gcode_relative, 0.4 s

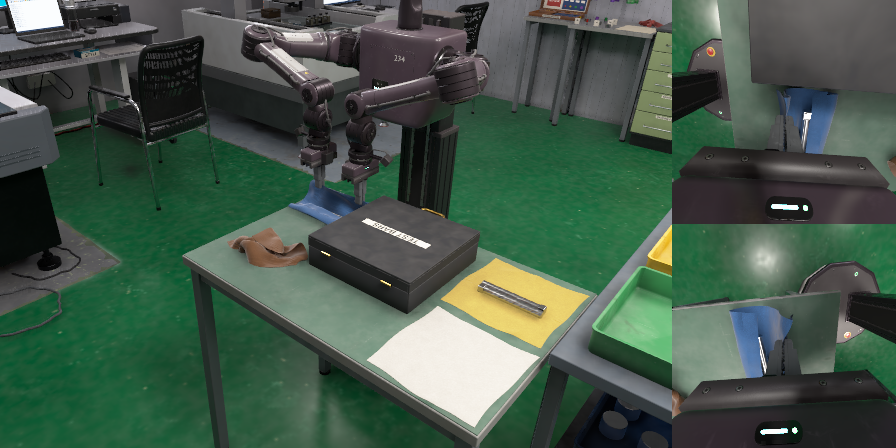R 359 -78 70, -3 0 -100, -100 1 3, 2. L 358 82 70, -3 0 -100, 100 -1 -3, 2. Base. Camera 1495 1013 797, -65 -59 -48, -67 74 1

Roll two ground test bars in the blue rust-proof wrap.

T1 G91 G1 X23.3 Y-0.3 Z9.7 A-0.4 B1.5 C0.0 S0.0
T2 G91 G1 X23.0 Y0.0 Z10.0 A-0.1 B1.5 C0.1 S3.6
